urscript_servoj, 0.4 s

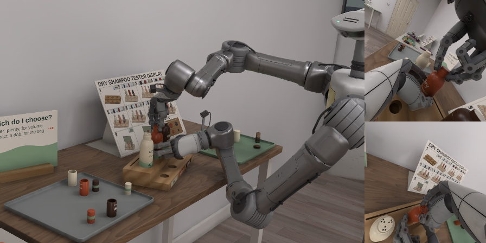R joints 95 29 -84 97 70 -106 133, 676 -22 1002, -1 -1 -100, 66 -76 0, 18, tips 16 33 134, 26 68 135, 6 66 135, -11 46 60. L joints 35 -2 -52 88 -46 -99 152, 671 -19 926, 91 -17 -38, -19 -98 0, 38, tips 14 -23 134, 27 -76 135, 7 -77 136, -11 -46 60. Torso joints 679. Base. Camera 213 1503 1497, 23 -93 -28, -96 -26 7
servoj([1.6499, 0.5146, -1.4616, 1.6888, 1.2238, -1.8455, 2.3150]) # right
rq_move(211) # right
set_thumb([0.016, 0.033, 0.134]) # right
set_index([0.026, 0.068, 0.135]) # right
set_middle([0.006, 0.066, 0.135]) # right
set_ring([-0.011, 0.046, 0.060]) # right
servoj([0.6180, -0.0289, -0.9014, 1.5282, -0.8114, -1.7331, 2.6502]) # left
rq_move(162) # left
set_thumb([0.014, -0.023, 0.134]) # left
set_index([0.027, -0.076, 0.135]) # left
set_middle([0.007, -0.077, 0.136]) # left
set_ring([-0.011, -0.046, 0.060]) # left
set_torso([0.679])
set_base([0.000, 0.000, 0.0000])

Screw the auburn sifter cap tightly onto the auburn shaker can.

servoj([1.8317, 0.3709, -1.6660, 1.3925, 1.6558, -1.8576, 2.7072]) # right
rq_move(247) # right
set_thumb([0.013, 0.052, 0.128]) # right
set_index([0.024, 0.058, 0.132]) # right
set_middle([0.007, 0.059, 0.132]) # right
set_ring([-0.011, 0.045, 0.061]) # right
servoj([0.6190, -0.0294, -0.9020, 1.5268, -0.8115, -1.7331, 2.6495]) # left
rq_move(198) # left
set_thumb([0.017, -0.041, 0.130]) # left
set_index([0.025, -0.067, 0.133]) # left
set_middle([0.006, -0.068, 0.133]) # left
set_ring([-0.011, -0.045, 0.061]) # left
set_base([0.000, 0.000, -0.0002])
